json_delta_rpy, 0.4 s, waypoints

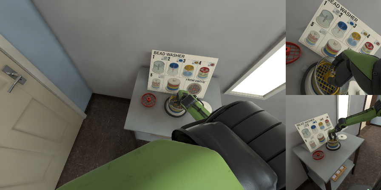R 364 -405 90, 1 1 -100, 81 -59 0, 27, tips 15 24 124, 23 66 125, 6 66 125, -10 43 56. Base. Camera 109 -28 885, 44 -20 -88, -42 -91 0

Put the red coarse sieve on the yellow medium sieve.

{"arm": {"position": {"x": -0.1, "y": 0.6, "z": 27.3}, "rotation": {"roll": -4.5, "pitch": 0.5, "yaw": 7.9}, "grip": 0.30, "thumb": {"thumb_x": 0.2, "thumb_y": 0.4, "thumb_z": 0.0}, "index": {"index_x": 0.1, "index_y": 2.8, "index_z": 0.0}, "middle": {"middle_x": 0.0, "middle_y": 1.9, "middle_z": 0.1}, "ring": {"ring_x": 0.1, "ring_y": -3.3, "ring_z": 8.6}}}
